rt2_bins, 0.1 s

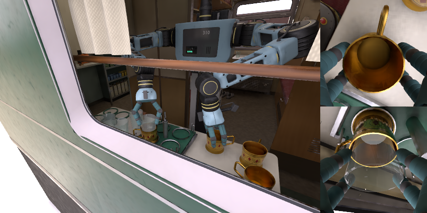R 560 -40 837, 30 22 -93, -58 81 1, 51, tips 19 -33 131, 19 35 131, -19 34 131, -19 -34 131. L 463 210 784, -12 21 -97, 86 51 0, 55, tips 19 36 131, 19 -35 131, -19 -35 131, -19 35 131. Base. Camera 961 294 1154, -74 -50 -44, -54 84 -5

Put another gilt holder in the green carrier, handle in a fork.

0 128 128 129 128 128 128 125 128 126 128 128 130 128 128 130 128 128 126 128 129 126 133 128 128 124 166 128 128 128 128 128 128 128 128 128 128 128 128 128 128 128
